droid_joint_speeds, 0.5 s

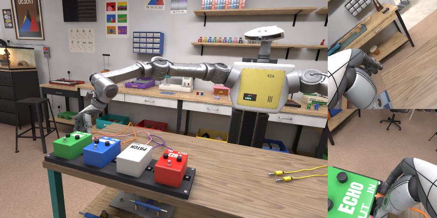R joints 73 72 -99 34 -80 54 -95, 703 -727 41, 36 19 -92, -9 -97 -23, 0, tips 18 40 123, 19 62 124, 7 49 67, -11 47 60. L joints 45 76 -8 127 75 -99 50, 559 377 287, 0 0 -100, -100 0 0, 104, tips 9 10 133, 25 -112 135, 6 -113 135, -11 -113 131. Torso joints 663. Base. Camera 1285 -189 382, -92 -30 -26, -32 95 5

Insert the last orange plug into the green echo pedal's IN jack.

[0.00, 0.01, 0.00, 0.02, 0.00, 0.00, 0.01, 1.00, 0.000, 0.000, 0.000, 0.000, 0.000, 0.000, 0.000, 0.000, 0.000, 0.000, 0.000, 0.000, 0.00, 0.00, 0.01, 0.01, 0.00, 0.00, 0.00, 0.00, 0.000, 0.000, 0.000, 0.000, 0.000, 0.000, 0.000, 0.000, 0.000, 0.000, 0.000, 0.000, 0.000, 0.000, 0.000, 0.000]
